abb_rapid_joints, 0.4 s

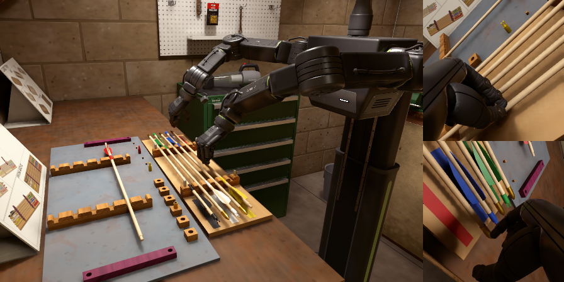R joints 102 69 -120 107 57 -68 43, 488 -401 72, -25 -36 -90, 97 -7 -25, 25, tips 13 13 104, 13 65 105, 5 36 62, -8 34 55, -18 33 50. L joints 94 1 -117 89 54 -67 104, 520 -84 47, 1 0 -100, -100 0 -1, 0, tips 13 -36 104, 19 -43 105, 5 -36 102, -8 -34 51, -18 -34 47. Torso joints 779. Base. Camera 877 690 445, -41 -84 -36, -90 43 1
T_ROB_R: MoveAbsJ [102.1,68.7,-119.5,107.3,56.8,-68.3,43.1], vmax, fine, tool0;
T_ROB_R: g_MoveTo 25.1;
T_ROB_R: Set_thumb [12.6,12.9,104.4];
T_ROB_R: Set_index [12.9,65.1,105.0];
T_ROB_R: Set_middle [5.2,36.1,62.2];
T_ROB_R: Set_ring [-8.3,33.6,55.3];
T_ROB_R: Set_little [-17.6,32.8,49.5];
T_ROB_L: MoveAbsJ [94.3,1.0,-116.5,89.5,54.0,-67.0,103.9], vmax, fine, tool0;
T_ROB_L: g_MoveTo 0.0;
T_ROB_L: Set_thumb [13.3,-35.7,103.8];
T_ROB_L: Set_index [19.5,-43.0,105.5];
T_ROB_L: Set_middle [4.6,-35.9,101.7];
T_ROB_L: Set_ring [-8.2,-34.3,51.0];
T_ROB_L: Set_little [-18.1,-34.2,46.6];
Set_torso [778.7];
Set_base [0.0,0.0,0.0];

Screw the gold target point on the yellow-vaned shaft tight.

T_ROB_R: MoveAbsJ [101.9,68.0,-116.4,95.9,81.6,-71.4,27.8], vmax, fine, tool0;
T_ROB_R: g_MoveTo 25.4;
T_ROB_R: Set_thumb [12.7,12.6,104.3];
T_ROB_R: Set_index [12.9,64.9,105.0];
T_ROB_R: Set_middle [5.2,36.0,62.2];
T_ROB_R: Set_ring [-8.3,33.4,54.6];
T_ROB_R: Set_little [-17.3,32.8,49.6];
T_ROB_L: MoveAbsJ [92.8,0.4,-117.4,88.2,53.5,-66.1,103.9], vmax, fine, tool0;
T_ROB_L: g_MoveTo 0.2;
T_ROB_L: Set_thumb [13.8,-42.5,101.6];
T_ROB_L: Set_index [18.5,-38.9,104.1];
T_ROB_L: Set_middle [5.1,-38.3,103.8];
T_ROB_L: Set_ring [-8.2,-34.8,50.4];
T_ROB_L: Set_little [-17.8,-34.2,46.7];
Set_torso [777.5];
Set_base [0.1,0.0,0.0];
